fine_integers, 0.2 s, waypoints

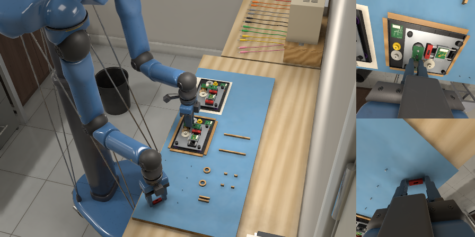R 362 -361 33, 0 0 -100, -68 -73 0, 48. L 378 18 70, 0 0 -100, 0 -100 0, 13. Base. Camera 821 -1246 1400, -26 67 -70, 95 30 -7
36232,-36145,3319,29230,-11482,-27,4834,37811,1849,6977,31409,-22,-23,1299,0,0,0

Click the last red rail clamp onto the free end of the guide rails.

36211,-36127,3387,29360,-11386,-6,834,37804,1846,6941,31473,35,-1,1898,-14,-9,0
